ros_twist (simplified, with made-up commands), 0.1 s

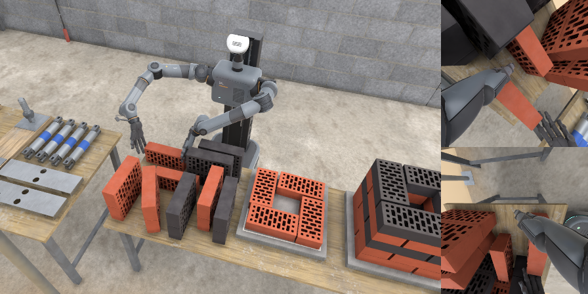R 649 -343 189, 56 81 -17, -9 -15 -98, 28, tips 58 103 74, 33 142 97, 6 153 101, -23 156 78. L 570 -177 180, 23 -92 -33, -30 -39 87, 33, tips 58 -103 74, 33 -144 95, 6 -162 89, -23 -153 84. Base. Camera 1645 457 1455, -66 -22 -72, -36 93 5

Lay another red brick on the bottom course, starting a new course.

right_twist: {linear: {x: 0.005, y: 0.000, z: 0.043}, angular: {x: 0.05, y: 0.04, z: -0.02}}
right_gripper: {position: 0.028}
right_thumb: {thumb_x: 0.000, thumb_y: 0.000, thumb_z: 0.000}
right_index: {index_x: 0.000, index_y: 0.000, index_z: 0.000}
right_middle: {middle_x: 0.000, middle_y: -0.001, middle_z: 0.011}
right_ring: {ring_x: -0.002, ring_y: -0.019, ring_z: 0.016}
left_twist: {linear: {x: 0.002, y: -0.003, z: 0.041}, angular: {x: 0.00, y: 0.00, z: 0.00}}
left_gripper: {position: 0.018}
left_thumb: {thumb_x: 0.000, thumb_y: 0.000, thumb_z: 0.000}
left_index: {index_x: 0.000, index_y: 0.000, index_z: 0.000}
left_middle: {middle_x: 0.000, middle_y: 0.000, middle_z: 0.000}
left_ring: {ring_x: 0.006, ring_y: 0.026, ring_z: 0.027}
cmd_vel: {linear: {x: -0.001, y: 0.000}, angular: {z: -0.01}}
